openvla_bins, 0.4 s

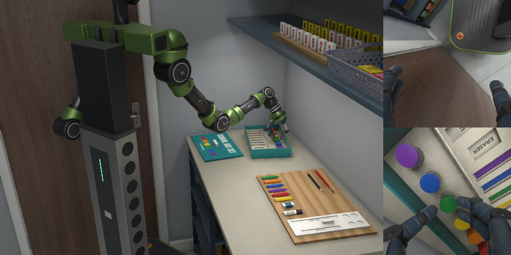R 454 47 2158, 7 90 44, -86 -17 48, 29, tips 0 -23 145, 12 22 147, -12 22 146. L -364 217 2220, 18 82 54, -61 52 -59, 126, tips 0 75 145, 12 -74 147, -12 -74 147. Base. Camera 1857, -4 -91 -41

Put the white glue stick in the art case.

131 119 114 168 221 140 58 128 128 128 128 128 128 128 128 128 128 128 128 128 128 128 255 128 128 128 128 128 128 128 128 128 128 128 128
